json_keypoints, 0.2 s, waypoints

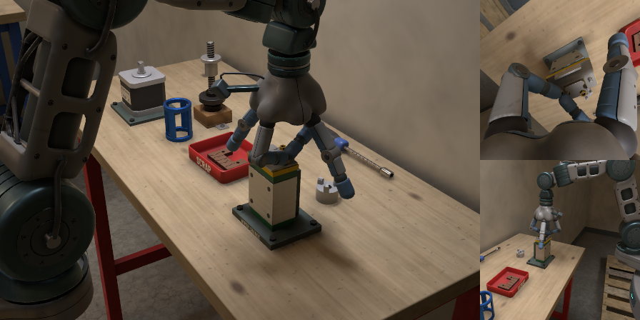R 599 -2 940, 0 0 -100, 95 30 0, 2, tips 0 -10 127, 109 0 150, 0 11 127, -110 0 149. Camera 147 -634 1396, 44 75 -50, 86 -51 -1
{"arm": {"points": [599.2, -1.3, 1059.6, 589.0, -5.1, 939.6, 609.8, 1.5, 939.6], "thumb": [0.0, -10.1, 127.1], "index": [108.7, 0.0, 150.1], "middle": [0.0, 10.7, 127.1], "ring": [-109.7, 0.0, 149.3]}}

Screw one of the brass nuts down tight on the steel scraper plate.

{"arm": {"points": [599.8, -1.4, 1059.0, 590.1, -3.8, 939.0, 609.7, 0.0, 939.0], "thumb": [0.0, -10.2, 126.6], "index": [111.3, 0.0, 148.0], "middle": [0.0, 10.2, 126.6], "ring": [-110.8, 0.0, 148.3]}}
